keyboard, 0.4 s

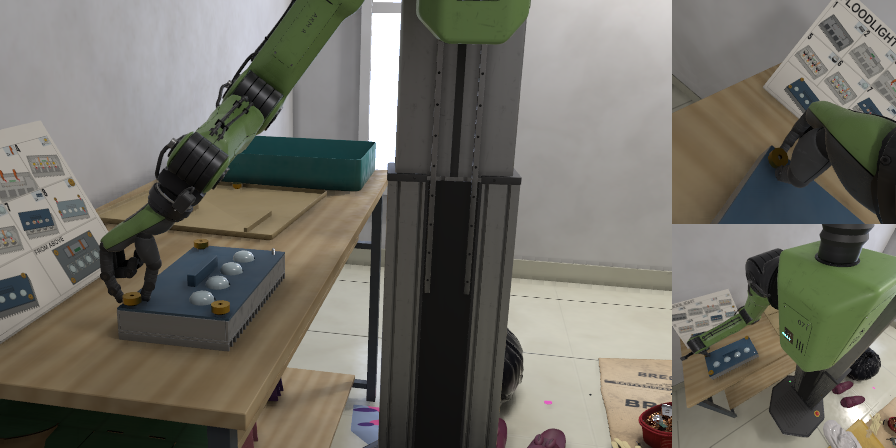R -293 396 959, 1 100 0, -100 1 4, 9, tips 9 30 124, 16 63 125, 6 45 72, -10 41 63. Base. Camera 461, 0 28 96, 100 -2 0

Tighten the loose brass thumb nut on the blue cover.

> z10 thumb -2 -15 2 index -2 15 2
